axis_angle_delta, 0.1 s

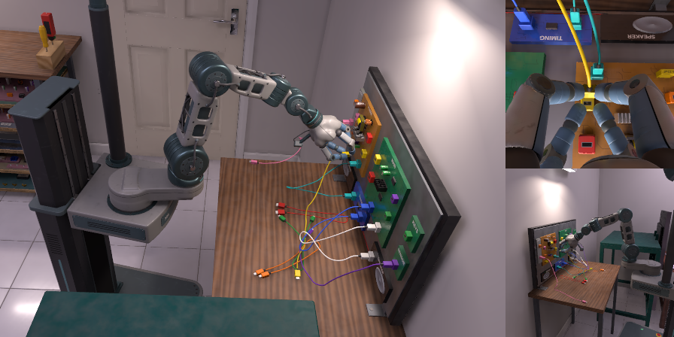R 699 263 269, 74 16 -65, 30 79 53, 21, tips 0 -21 155, 20 0 155, 0 20 158, -20 0 158. Base. Camera 528 -918 1068, -9 78 -62, 98 18 9

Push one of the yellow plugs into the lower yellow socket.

position: 0.8 0.1 0.4; rotation: -0.83 0.56 0.00 0.5; gripper: 0.6; thumb: 0.0 2.4 -1.4; index: -3.8 0.0 -2.9; middle: 0.0 0.0 0.0; ring: 0.0 0.0 0.0
base: 0.0 0.0 0.0
